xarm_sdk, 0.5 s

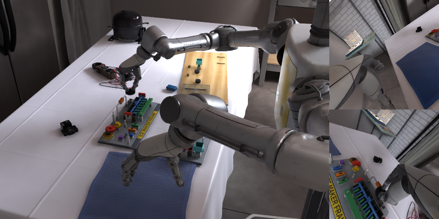R 673 -289 121, 0 0 -100, 95 32 0, 1, tips 17 39 134, 17 65 135, 7 49 68, -11 46 60. L 454 358 257, 0 0 -100, -100 0 0, 104, tips 9 10 133, 25 -112 135, 6 -113 135, -11 -113 131. Base. Camera 327 1006 875, 13 -83 -54, -99 -15 -1
right.set_servo_cartesian([672.9, -289.2, 121.0, -180.0, 0.1, 108.8])
right.set_gripper_position(9)
right.move_thumb(16.7, 39.4, 133.7)
right.move_index(16.9, 64.6, 134.9)
right.move_middle(7.5, 48.9, 68.1)
right.move_ring(-10.7, 46.3, 60.0)
left.set_servo_cartesian([453.5, 358.0, 256.7, 180.0, 0.0, -90.1])
left.set_gripper_position(850)
left.move_thumb(8.8, 9.9, 133.1)
left.move_index(24.9, -112.5, 134.9)
left.move_middle(6.5, -112.6, 135.3)
left.move_ring(-11.4, -113.1, 131.3)
base.move(0.0, 0.0, 0.0)

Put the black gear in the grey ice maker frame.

right.set_servo_cartesian([670.5, -172.8, 102.7, -179.7, 0.2, 97.3])
right.set_gripper_position(0)
right.move_thumb(17.7, 53.7, 128.6)
right.move_index(19.3, 49.8, 129.9)
right.move_middle(7.4, 49.0, 68.1)
right.move_ring(-10.7, 46.3, 59.9)
left.set_servo_cartesian([453.6, 359.1, 256.3, 180.0, -0.1, -90.1])
base.move(-0.1, -0.1, 0.0)
